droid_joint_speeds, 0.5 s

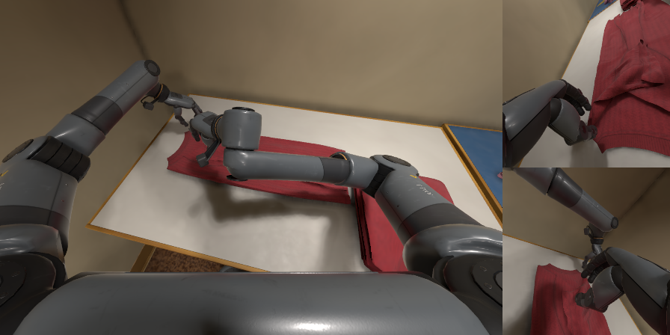R joints 54 31 -64 125 20 -70 56, 473 139 166, 24 22 -95, 70 64 32, 31, tips 17 23 124, 26 70 124, 6 71 125, -15 71 121. L joints 57 50 -44 63 101 -71 -55, 688 253 64, 0 -3 -100, -37 93 -3, 30, tips 17 -23 123, 26 -70 124, 6 -71 124, -15 -70 121. Torso joints 611. Base. Head 0 55. Camera 122 0 535, 57 0 -82, 0 -100 0

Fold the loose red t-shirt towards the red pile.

[0.27, -0.46, -0.13, -0.59, 0.23, -0.06, 0.01, 0.68, 0.000, 0.000, 0.000, 0.000, 0.000, 0.000, 0.000, 0.000, 0.000, 0.000, 0.000, 0.000, 0.00, -0.02, 0.00, -0.04, 0.00, 0.00, -0.02, 0.68, 0.000, 0.000, 0.000, 0.000, 0.000, 0.000, 0.000, 0.000, 0.000, 0.000, 0.000, 0.000, 0.000, 0.000, 0.000, 0.000, 0.00, 0.00]
